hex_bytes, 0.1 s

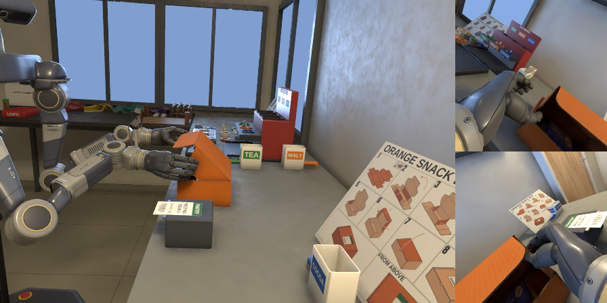R -87 290 950, 89 21 41, 45 -19 -87, 1, tips 15 37 124, 19 53 125, 4 51 126, -12 56 121, -28 51 109. L -144 289 1212, 83 24 -50, -55 20 -81, 57, tips 15 -11 124, 21 -83 126, 4 -83 125, -12 -83 122, -27 -86 109. Base. Camera 1204, 1 25 97, 100 -6 0

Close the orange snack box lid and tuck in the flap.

800800800800800800FFE8008008008008008008008008008008008008008008008AB7F77B877071D8E7668800800800800800800800800800800800800800800800800800800
